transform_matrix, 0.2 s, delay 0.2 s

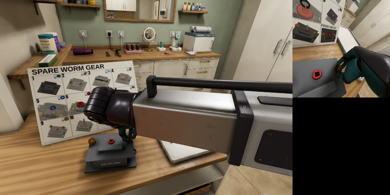R 347 544 909, 0 0 -100, 85 -53 0, 14, tips 8 32 121, 25 62 123, 5 60 122, -8 29 64, -17 31 56. Base. Camera -37 476 1297, 87 3 -50, 6 -100 4
matrix: 0.528 0.849 0.002 0.347 0.849 -0.528 0.000 0.544 0.001 0.002 -1.000 0.909; gripper: 0.014; thumb: 0.008 0.032 0.121; index: 0.025 0.062 0.123; middle: 0.005 0.060 0.122; ring: -0.008 0.029 0.064; little: -0.017 0.031 0.056
base: 0.000 0.000 0.000

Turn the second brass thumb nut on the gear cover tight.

matrix: 0.535 0.845 0.003 0.348 0.845 -0.535 -0.001 0.544 0.001 0.003 -1.000 0.909; gripper: 0.001; thumb: 0.016 0.042 0.119; index: 0.023 0.055 0.121; middle: 0.005 0.056 0.121; ring: -0.008 0.029 0.063; little: -0.017 0.031 0.057
